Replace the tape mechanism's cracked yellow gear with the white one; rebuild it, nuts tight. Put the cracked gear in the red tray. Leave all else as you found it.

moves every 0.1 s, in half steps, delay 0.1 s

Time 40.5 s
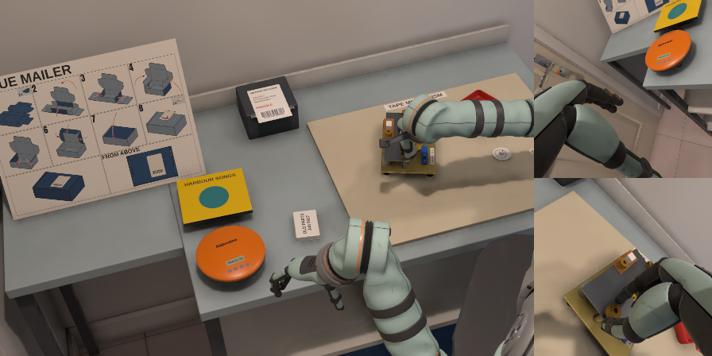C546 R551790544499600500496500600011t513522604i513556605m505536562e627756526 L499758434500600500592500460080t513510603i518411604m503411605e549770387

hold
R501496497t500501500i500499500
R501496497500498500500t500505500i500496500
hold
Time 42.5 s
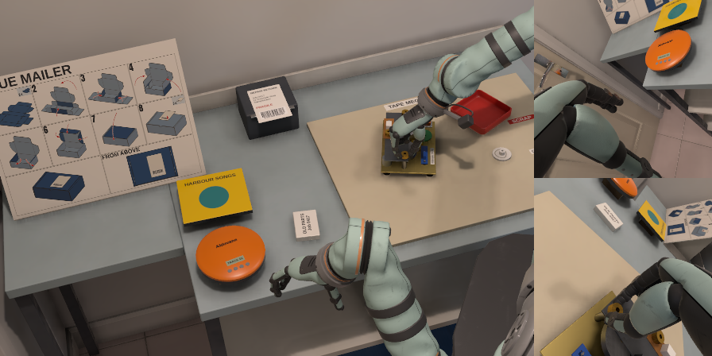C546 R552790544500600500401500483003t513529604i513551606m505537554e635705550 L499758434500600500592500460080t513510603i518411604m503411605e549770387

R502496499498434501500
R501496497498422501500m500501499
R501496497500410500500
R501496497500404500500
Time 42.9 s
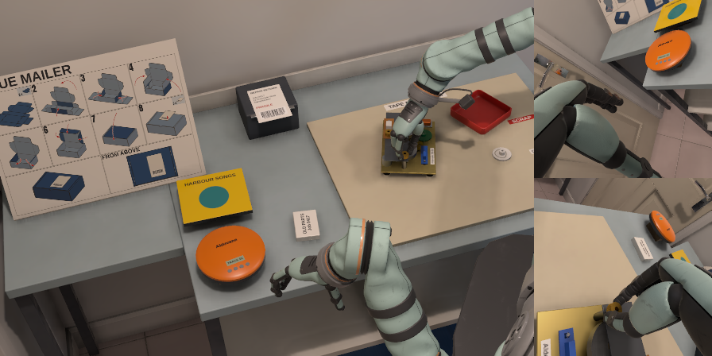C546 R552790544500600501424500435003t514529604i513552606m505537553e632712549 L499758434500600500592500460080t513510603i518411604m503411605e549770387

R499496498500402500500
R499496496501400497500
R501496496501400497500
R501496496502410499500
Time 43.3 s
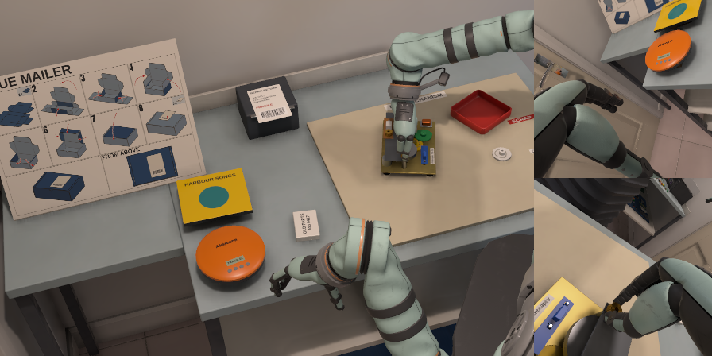C546 R551790544499600500488500401003t514529604i513551606m505537553e619721549 L499758434500600500592500460080t513510603i518411604m503411605e549770387

R501496496502424499500
R503496495501444497500
R501496496501462497500
R501496496502478499500
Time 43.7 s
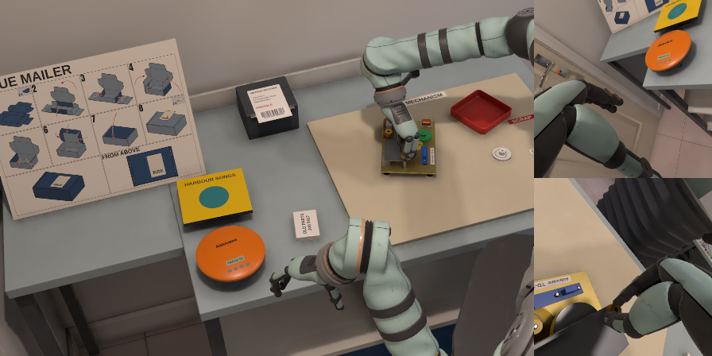C546 R551790544499600499537500407003t514528604i514550606m505537553e607723548 L499758434500600500592500460080t513510603i518411604m503411605e549770387

Rt498510497i501489496
hold
hold
R501496496502502499500t499507498i501493497
R501496496502508499500t500502500i500498500
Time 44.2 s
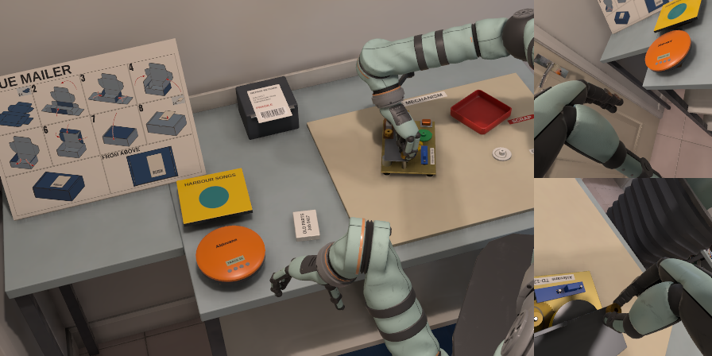C546 R551790544499600500543500410003t514528604i513550605m505537553e605723548 L499758434500600500592500460080t513510603i518411604m503411605e549770387

R501496497500526500500t500499500i500501500
R499496498500546500500t500499500i500502500
R502496499500570500500t500498500i500502500
R502498499500588500500t500498500i500502500e565484506
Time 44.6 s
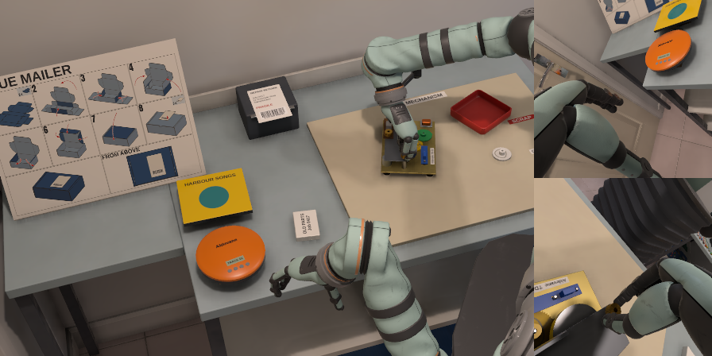C546 R551790544500600501524501403006t514526605i513552606m505537553e609723549 L499758434500600500592500460080t513510603i518411604m503411605e549770387

R502498499501596502500t500497500i499504500
R504496499499598503500i500503500
R504496499499600503500m500498503
R502496499501598502500t499499500i500501500m500499506
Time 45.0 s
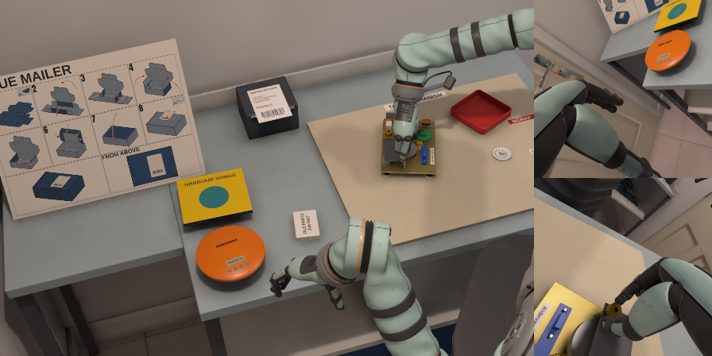C546 R551790544500600500456500410011t514523605i513555606m505537553e624719549 L499758434500600500592500460080t513510603i518411604m503411605e549770387

R501498497501598502500m500499506
R503498497500596500500
R503496497501582502500
R499496492499566503500m500500502e514488497
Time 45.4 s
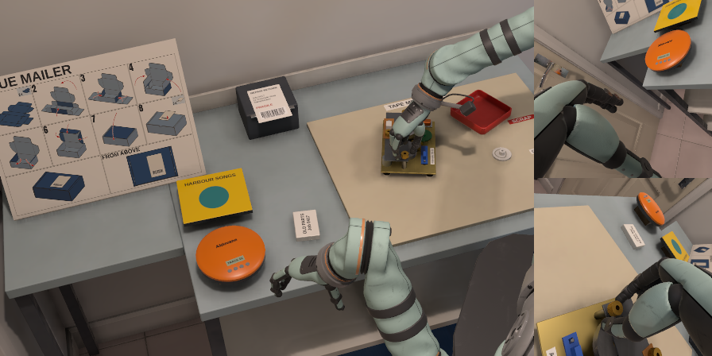C546 R552790545501600501407501464011t513522605i513557606m506536559e634709549 L499758434500600500592500460080t513510603i518411604m503411605e549770387

R499496490499562503500e535542484
R501498496500574500500m500500502e546580472
R503496501501590502500m500500502
R501494502503598501500
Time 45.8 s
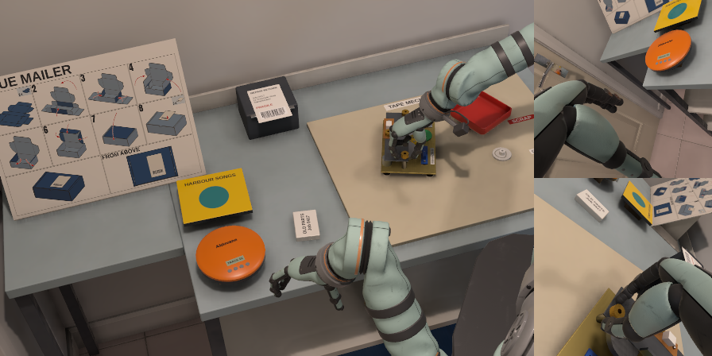C546 R552790543501600499401501515011t513522605i513557606m506536561e640715547 L499758434500600500592500460080t513510603i518411604m503411605e549770387

R500496500503600501500m500501501
R498498501503600501500
R498496501502598499500
R499496498501588497500
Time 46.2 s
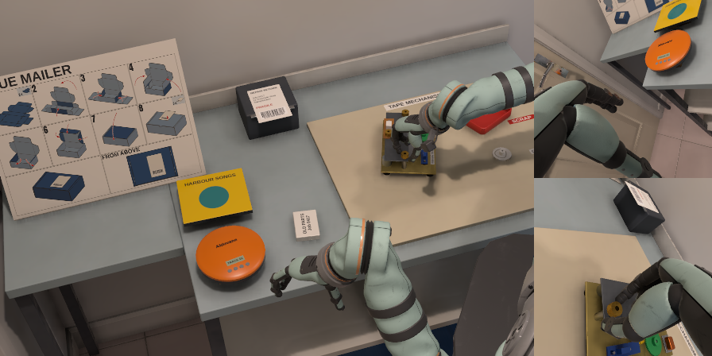C546 R552790544499600499438500579012t513522605i513557606m506536562e640737537 L499758434500600500592500460080t513510603i518411604m503411605e549770387

R499498496501572497500
R499498496501552497500
R501498497501534497500e464538468
R501498497501518497500
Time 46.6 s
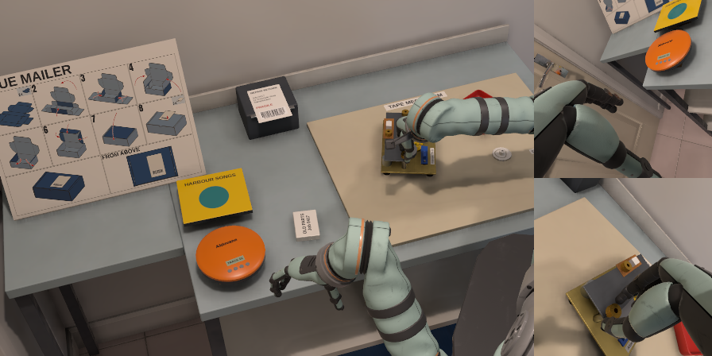C546 R551790544499600500489500599012t513522605i513557606m506537562e629755526 L499758434500600500592500460080t513510603i518411604m503411605e549770387

hold
R501496497500502500500
hold
Rt500503500i500497500
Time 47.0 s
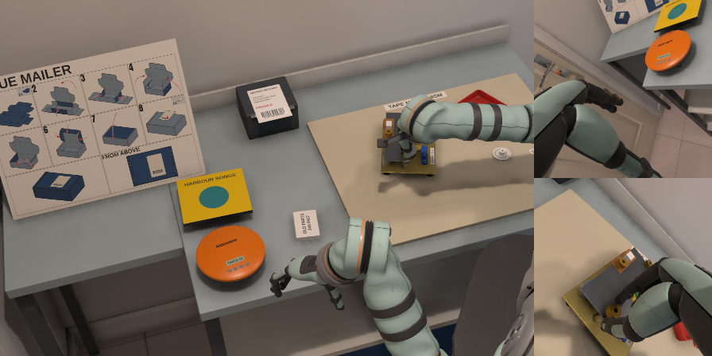C546 R551790544499600500497500600012t513522605i513557606m506537562e626758524 L499758434500600500592500460080t513510603i518411604m503411605e549770387

Rt500506500i500494500
R499496498502498499500
Rt500506500i501493500
R501496497500498500500t500501500
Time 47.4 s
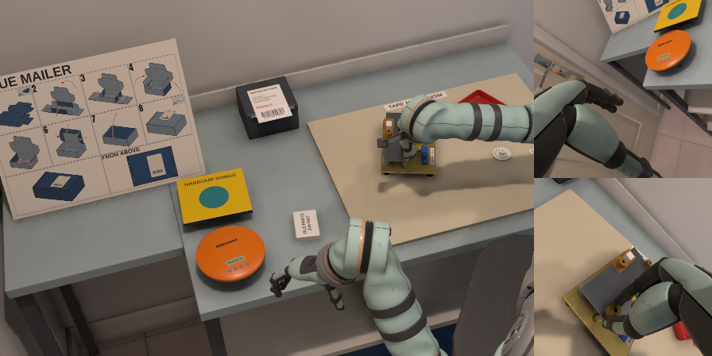C546 R551790544500600500497500600006t513526605i513552606m506537562e626758524 L499758434500600500592500460080t513510603i518411604m503411605e549770387

R501498497500496500500t501506498i501495498
R501498497500492500500t501510497i501491497m500500498
R501496496500476500500t501513495i502489495m500500497
R501496496500458500500
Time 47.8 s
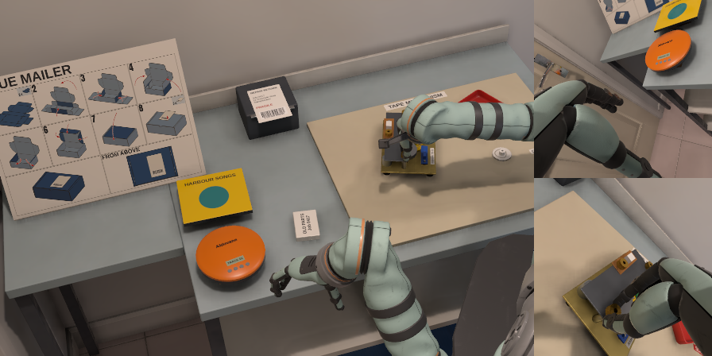C546 R551790544500600500493500600005t513526605i513551606m506537562e627757525 L499758434500600500592500460080t513510603i518411604m503411605e549770387

R503496497500436500500t501510497i502490497m500500497
R503496497500414500500m500500497e559398563
R503496497500404500500t500510497i501489496
R503496495498402501500m500500497
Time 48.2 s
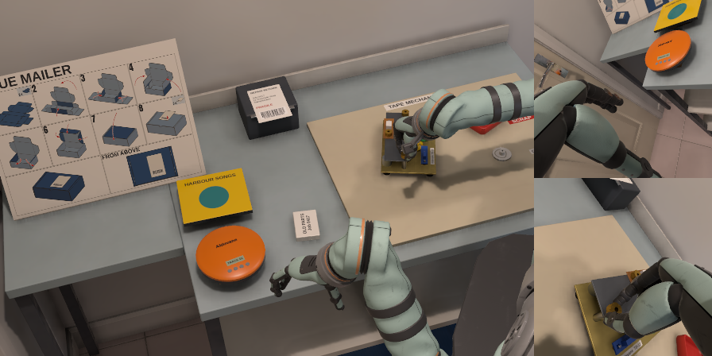C546 R551790544500600501449499586003t514528604i514551606m506537558e637741536 L499758434500600500592500460080t513510603i518411604m503411605e549770387

R501496496498402501500
R503496497498402501500i502488496m500500498
R503496497498414501500m500500498
R501496497498430501500
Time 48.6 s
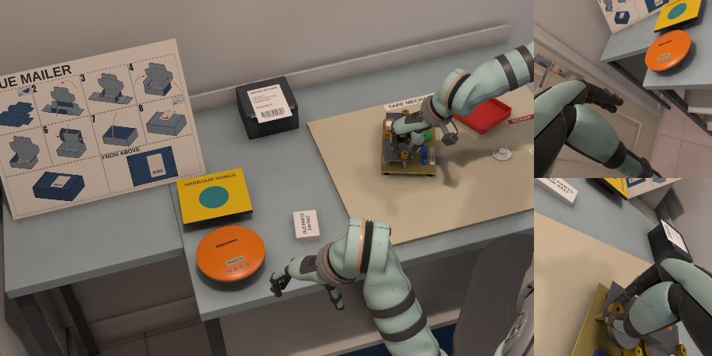C546 R552790544500600501404500528003t513529604i513552605m506537555e642718545 L499758434500600500592500460080t513510603i518411604m503411605e549770387

R502494499500438500500
R503494501500440500500i502487496m500501499
R501494502500436500500
R500494500500434500500
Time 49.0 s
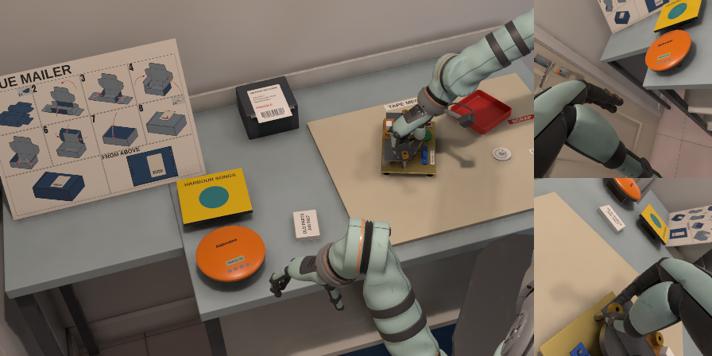C546 R552790544500600500402500479003t514529604i513552606m506537554e635706550 L499758434500600500592500460080t513510603i518411604m503411605e549770387

R501494497500426500500
R501496497500412500500
R499496498500402500500
R499494498500400500500
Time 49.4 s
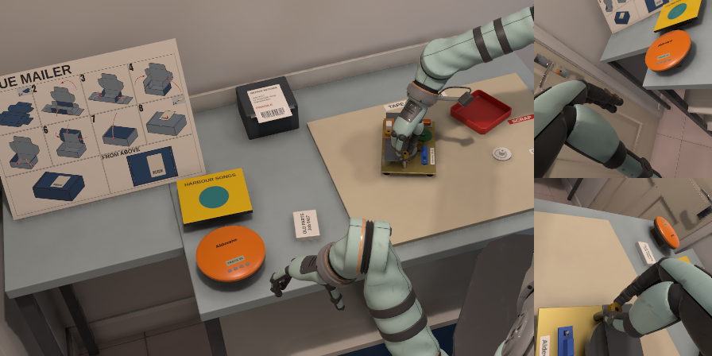C546 R552790544500600501429500430003t514529604i513552606m506538553e630714549 L499758434500600500592500460080t513510603i518411604m503411605e549770387

R501494497501400497500
R501494496501400497500
R501494496501410497500
R501494496502424499500
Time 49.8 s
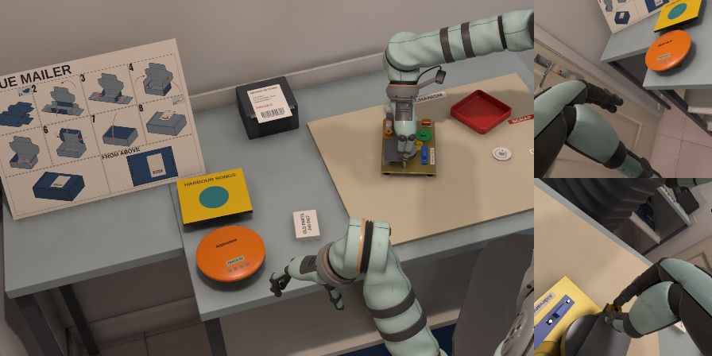C546 R551790544499600500496500400003t514529604i513551606m506538553e615721549 L499758434500600500592500460080t513510603i518411604m503411605e549770387

R501494496502442499500
R501494496502460499500
R501494496502476499500
Rt498510497
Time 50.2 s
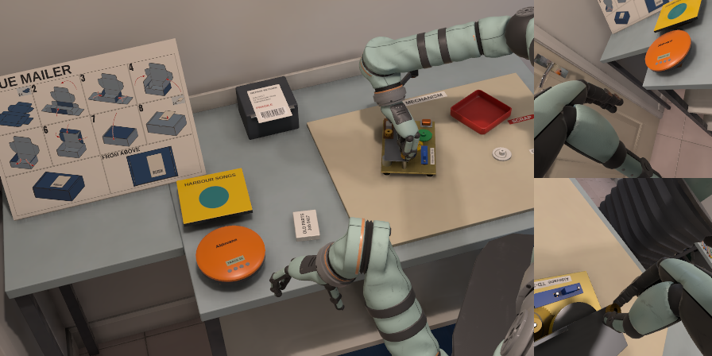C546 R551790544499600499539500408004t514528604i513550605m506538553e606723548 L499758434500600500592500460080t513510603i518411604m503411605e549770387

hold
R501494496502498499500
Ri502489496
R501494497500502500500t499505499i501495499
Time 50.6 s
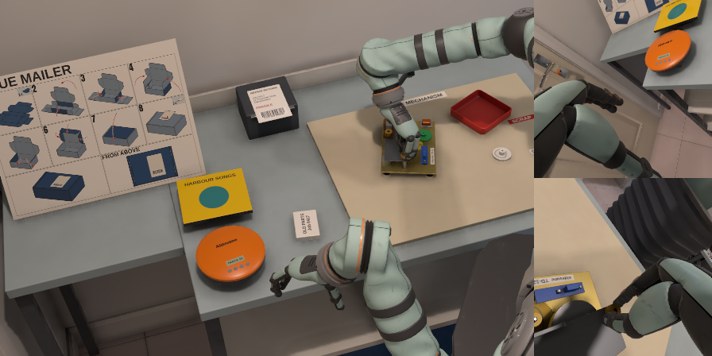C546 R551790544499600500543500410004t514527604i513550605m506538553e605723548 L499758434500600500592500460080t513510603i518411604m503411605e549770387

R501496497500506500500t501500500i500501500
R501496497500518500500t500499500
R499498498500538500500t500498500i500502500
R499498498500562500500t500498500i500502500
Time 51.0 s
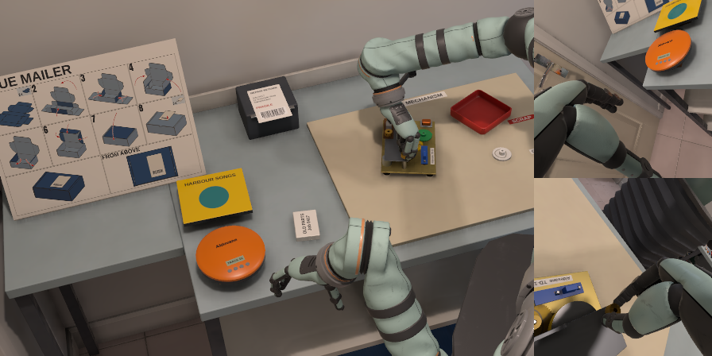C546 R551790544499600500537500407006t515526605i513551606m506538553e606723548 L499758434500600500592500460080t513510603i518411604m503411605e549770387

R502498499500582500500t500497500i500503500e557486506
R504496501500594500500t500497500i500504500
R504496499500598500500t499498500m500500502
R503498497501598502500m500499505
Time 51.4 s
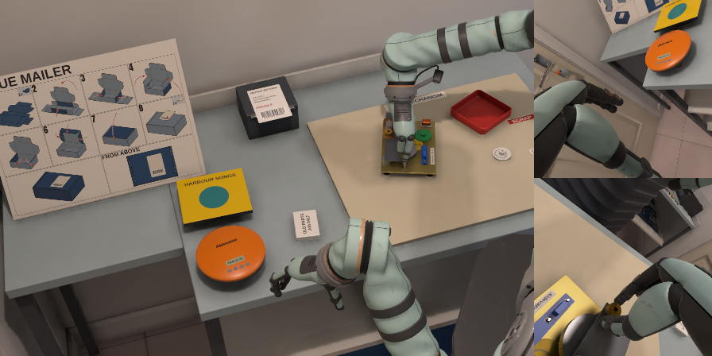C546 R551790544500600500480500402010t514523605i513555606m506538553e618720549 L499758434500600500592500460080t513510603i518411604m503411605e549770387

R503498497501598502500m500500505
R501496497501598502500m499500505
R502496499501598502500t499500500m499500502
R501498497501588502500m500500502
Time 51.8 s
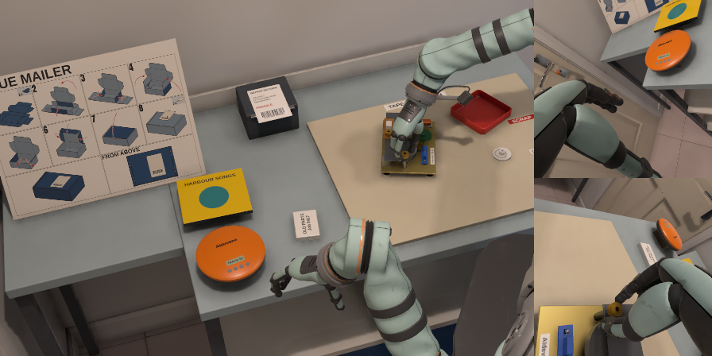C546 R552790544501600501419501442012t513522605i513557606m506537558e632713549 L499758434500600500592500460080t513510603i518411604m503411605e549770387

R502496493499572503500m500500502
R501496489497562503500e527516491
R499498492498568501500e544564479
R501496497502584499500m500500501e542592469
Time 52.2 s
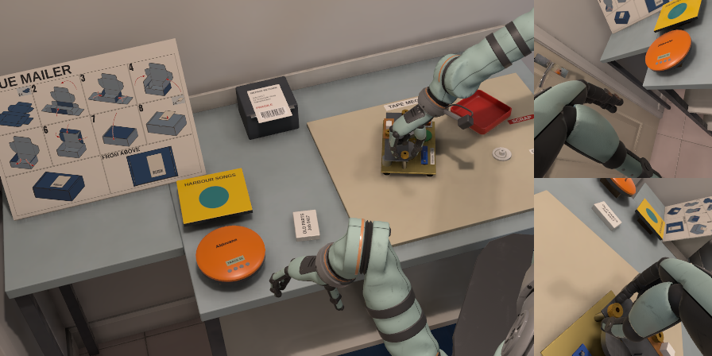C546 R552790543500600499400500496012t513522605i513557606m505537561e637707549 L499759434500600500592500460080t513510603i518411604m503411605e549770387

R501494502503596501500
R499494503503600503500
R498496501503600501500m500499501
R498496501502600499500
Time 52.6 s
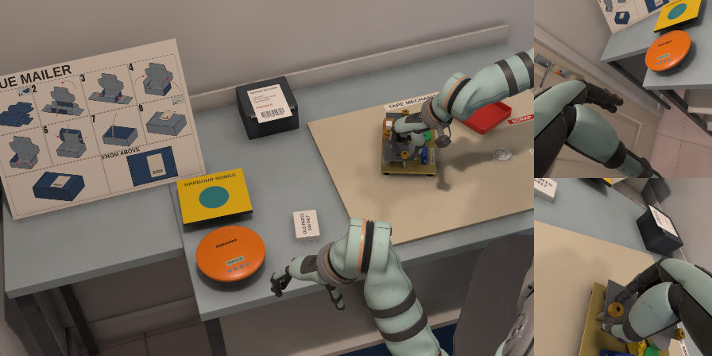C546 R552790544499600499420500559012t513522605i513557606m505537561e642728542 L499758434500600500592500460080t513510603i518411604m503411605e549770387

R499498498502592499500
R499498498501578497500
R499496498501562497500
R501498496501542497500
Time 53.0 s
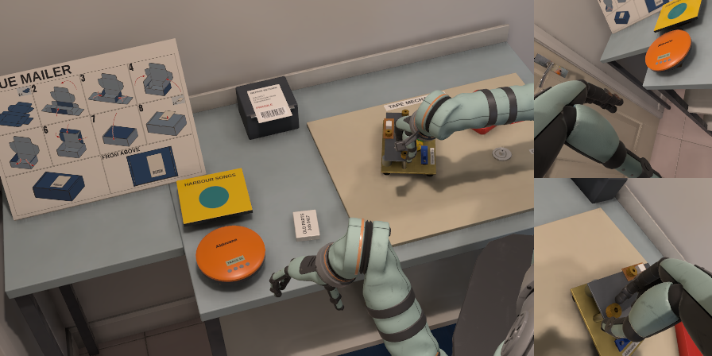C546 R551790544499600499476500597012t513522605i513557606m505536562e632750531 L499758434500600500592500460080t513510603i518411604m503411605e549770387

R501498496501524497500
hold
hold
R501498497
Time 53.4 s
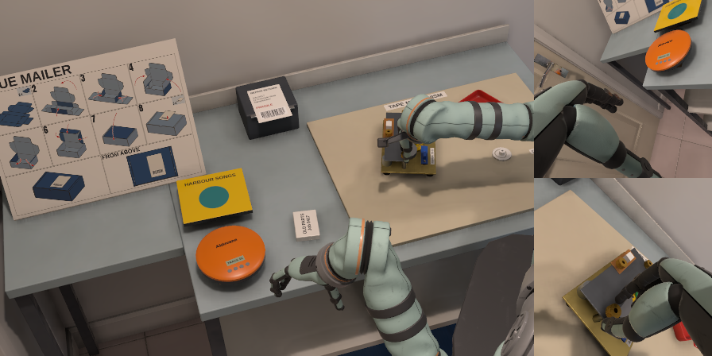C546 R551790544499600500497500600012t513522605i513557606m505536562e626757525 L499758434500600500592500460080t513510603i518411604m503411605e549770387

hold
Rt500506500i500493500
hold
Rt500506500i500493500
R501496497500498500500t500502499i500495499
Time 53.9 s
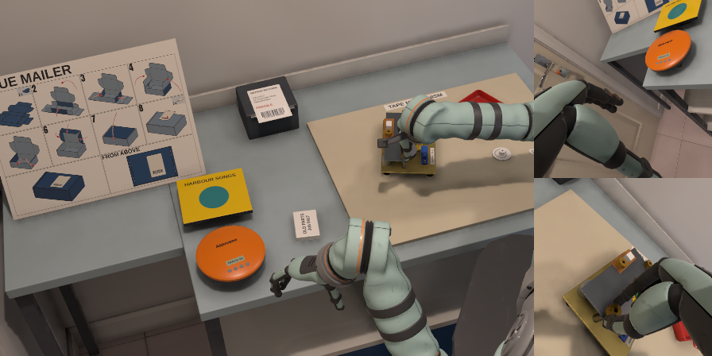C546 R551790544500600500497500600006t513526605i513552606m505536562e626757525 L499758434500600500592500460080t513510603i518411604m503411605e549770387

R501496497500496500500t501505498i501493498
R501498497500494500500t501509497i502490496m500500498
R501496497500484500500t501512496i502487495m500500497
R501496496500466500500i502488496e529456537
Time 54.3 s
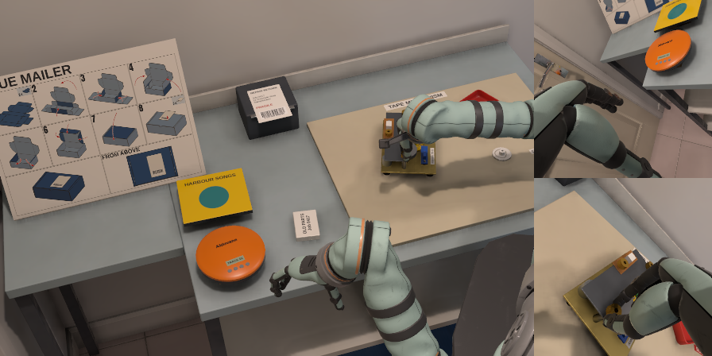C546 R551790544500600500492500600004t513527604i513550606m505536561e627756526 L499758434500600500592500460080t513510603i518411604m503411605e549770387

R503496495500446500500m500500497
R503496497500422500500m500500497
R503496495500408500500t500510497
R503496495500402500500
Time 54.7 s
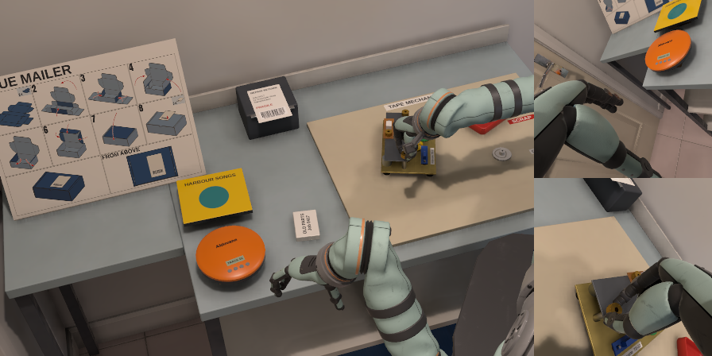C546 R551790544500600501447500585003t514528604i514551606m505536558e636743535 L499758434500600500592500460080t513510603i518411604m503411605e549770387

R503496497498400501500m500500497
R503496497498402501500
R503496495498410501500
R503494497498424501500m500501498
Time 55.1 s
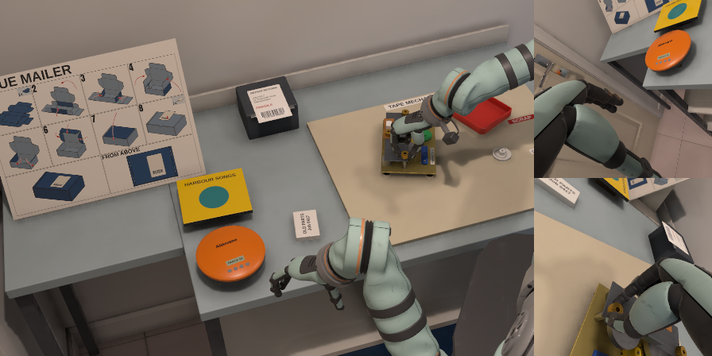C546 R552790544500600501404500527002t513529604i513551606m505537555e642720544 L499758434500600500592500460080t513510603i518411604m503411605e549770387

R502494499498436501500e456426525
R503496501500442500500
R501494504500442500500
R500494500500438500500
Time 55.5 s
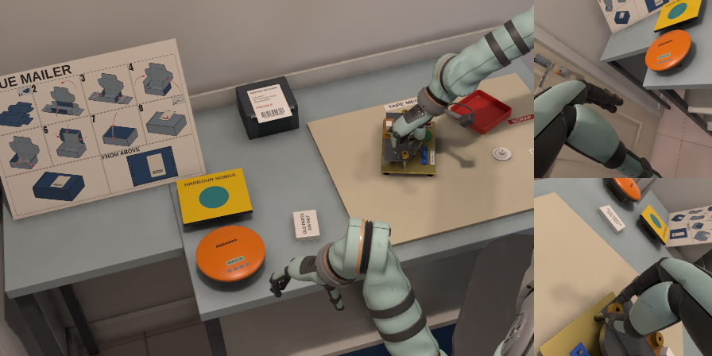C546 R552790544500600501402500479003t513529604i514551606m505537553e635705550 L499758434500600500592500460080t513510603i518411604m503411605e549770387

R501496497500434500500
R502496499500422500500
R501494497499408498500
R499494498499402498500t499508498m500500499
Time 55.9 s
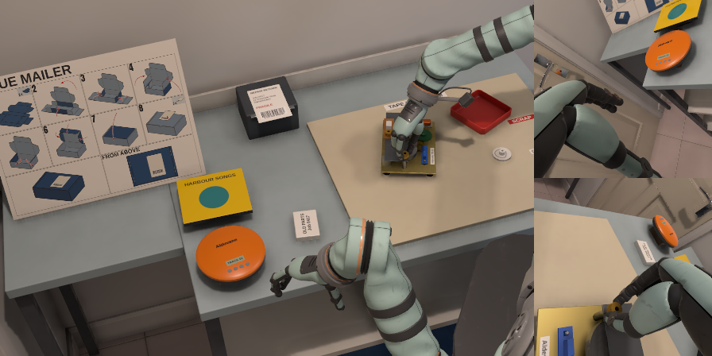C546 R552790544500600501428500431003t514529604i514552606m505538553e631711550 L499758434500600500592500460080t513510603i518411604m503411605e549770387

R499494498500400500500
R501494496500400500500
R501494496501402497500i502486495
R501494496501414497500
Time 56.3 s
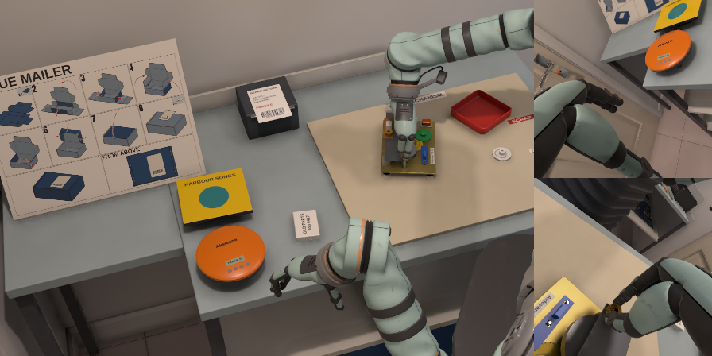C546 R552790544499600500494500400003t513528604i514551606m505537552e618720550 L499758434500600500592500460080t513510603i518411604m503411605e549770387

R501494496501430497500
R501494496502450499500
R501494496502468499500
R501496497502484499500
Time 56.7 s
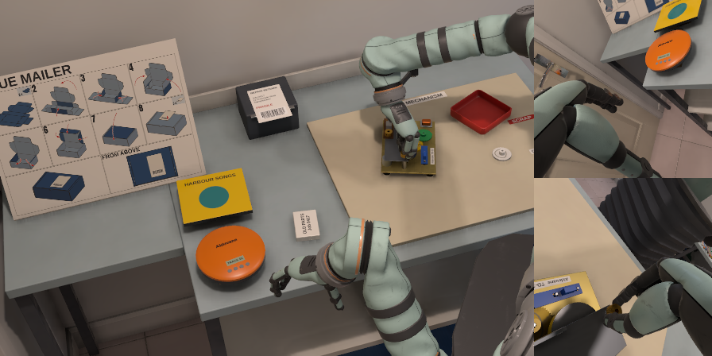C546 R551789544499600500539500408004t512527605i514550606m505537552e607722549 L499758434500600500592500460080t513510603i518411604m503411605e549770387

R501498497502494499500
R501498497t502511497i501489496
hold
R501496497
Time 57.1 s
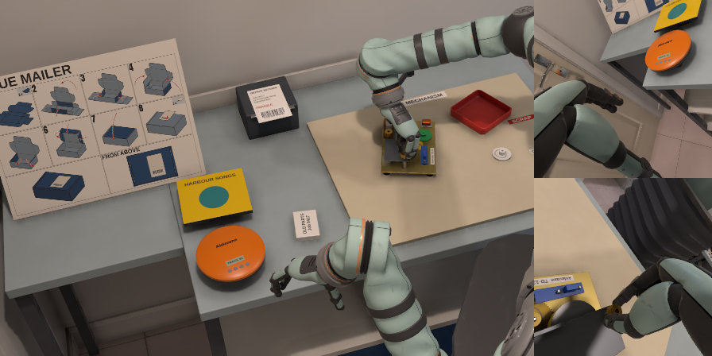C546 R551789544499600500543501410004t512527605i514550605m505537552e605722548 L499758434500600500592500460080t513510603i518411604m503411605e549770387

R501490497500502500500
R501484497500506500500
R503482495500514500500
R506484492500520500500
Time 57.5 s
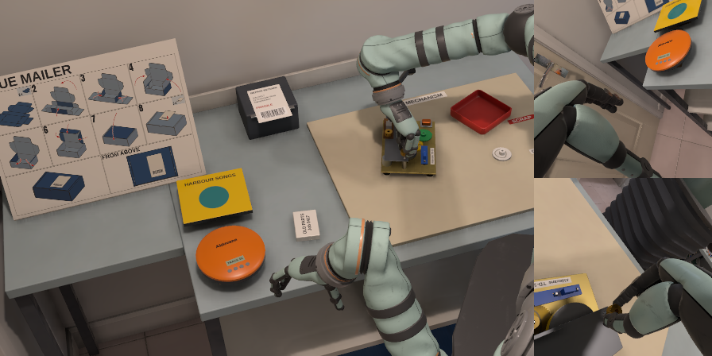C546 R551787544499600500540501408004t513527605i513550605m505537552e606721549 L499758434500600500592500460080t513510603i518411604m503411605e549770387

R511486488500526500500
R516488484500534500500
R517488482500536500500
R519492481500536500500
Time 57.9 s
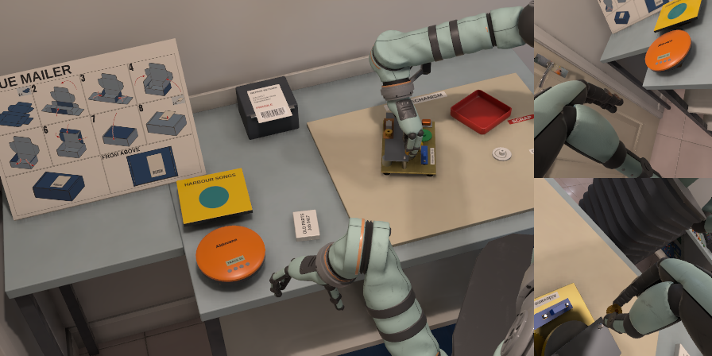C546 R554785541500600501519501402004t513527605i513550605m505537552e612719550 L499758434500600500592500460080t513510603i518411604m503411605e549770387

R518494479498538501500
R516494480498538501500
R517496482500536500500e539476502
R517496482500536500500
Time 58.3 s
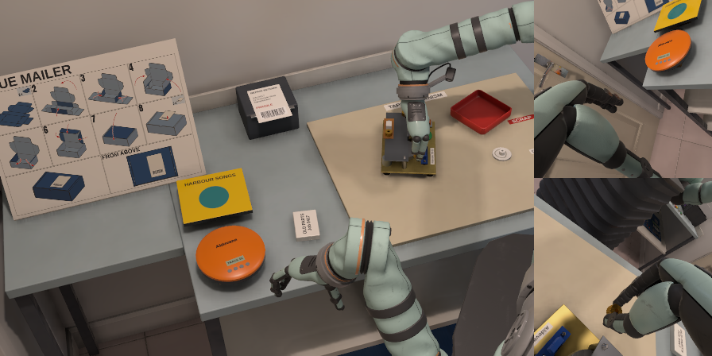C546 R557784538500600501490501400004t513527605i513550605m505537552e622716550 L499758434500600500592500460080t513510603i518411604m503411605e549770387

R519498481500536500500
R519500481498536501500
R517502482498536501500
R517506482500538500500
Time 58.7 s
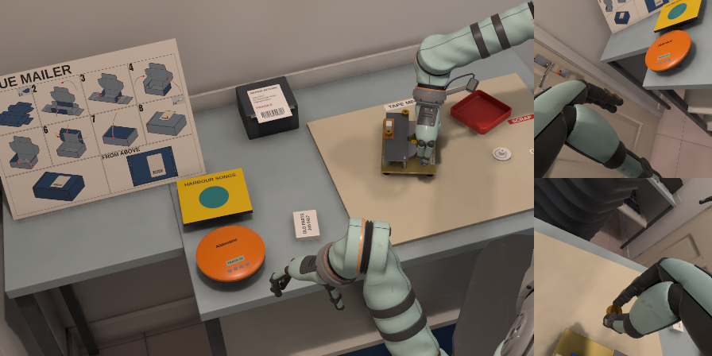C546 R561785534500600500463500407004t513527605i513550605m505537552e631710550 L499758434500600500592500460080t513510603i518411604m503411605e549770387

R515510482500538500500
R514512485501536502500
R513514487501536502500
R509516489500536500500
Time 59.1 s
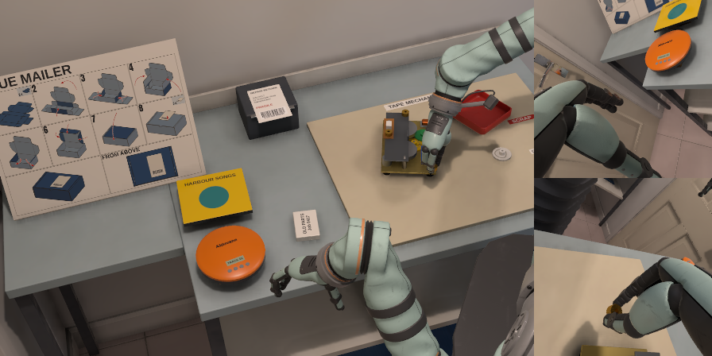C546 R564788531500600501438501421004t513527605i513550605m505537552e637706549 L499758434500600500592500460080t513510603i518411604m503411605e549770387

R507518489500536500500
R508518491500536500500
R506520494500536500500
R504520494500538500500
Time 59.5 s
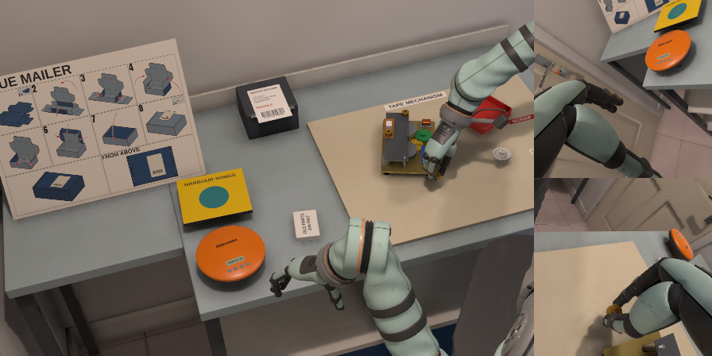C546 R566793529501600500419501441004t513527605i513550605m505537552e640704548 L499758434500600500592500460080t513510603i518411604m503411605e549770387

R503520495500538500500
R503520495501534502500
R503516495501528502500
R503512495500524500500
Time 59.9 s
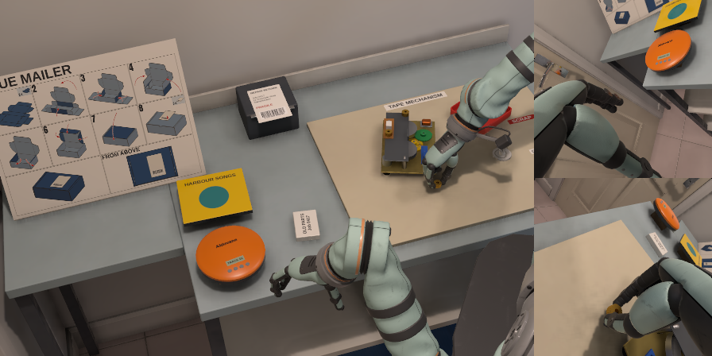C546 R566798529500600500406500465004t513527605i513550605m505537552e640705548 L499758434500600500592500460080t513510603i518411604m503411605e549770387

R501508497500518500500
R500504500502512499500
R502506499502506499500
R501508497
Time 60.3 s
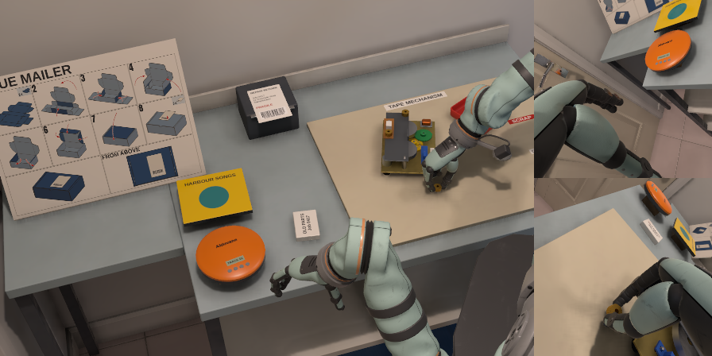C546 R566800529501600500403501476004t513527605i513550605m505537552e644711546 L499758434500600500592500460080t513510603i518411604m503411605e549770387

hold
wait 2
Rt500506498i501495498
Rt500501500i500500501
Rt500499500i500501500
